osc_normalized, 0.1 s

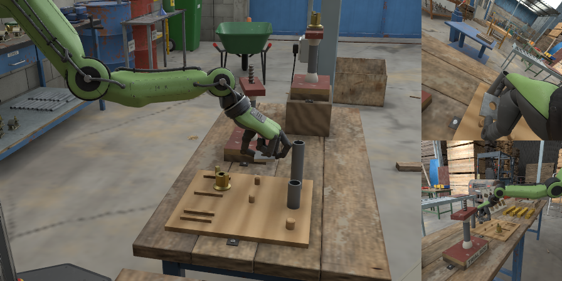R 624 -354 69, 6 7 -100, 80 -60 1, 30, tips 17 16 108, 16 77 108, 6 44 65, -10 42 57. Base. Camera 193 -1274 530, 28 88 -38, 95 -31 -1

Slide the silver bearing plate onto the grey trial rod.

[0.030, 0.098, 0.116, 0.026, -0.017, 0.014, 0.69, 0.000, 0.000, 0.000, 0.000, 0.000, 0.000, 0.000, 0.000, 0.000, 0.000, 0.000, 0.000, 0.000, 0.000, 0.000]
